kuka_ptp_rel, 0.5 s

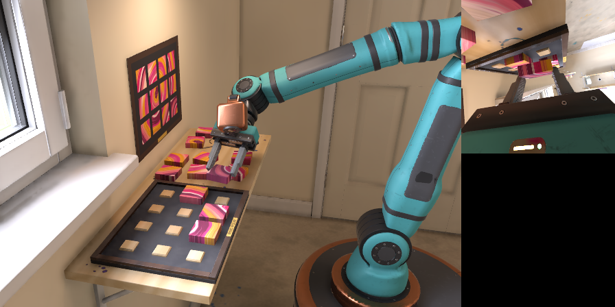R joints 10 -17 130 59 65 -102, 525 97 915, 32 73 -60, -92 40 -1, 54. Camera 495 991 1372, 1 -91 -42, -100 -1 0

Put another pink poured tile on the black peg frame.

PTP_REL {A1 -2.92, A2 2.15, A3 -0.31, A4 -0.17, A5 1.84, A6 -3.36}
GRIP(43.9)
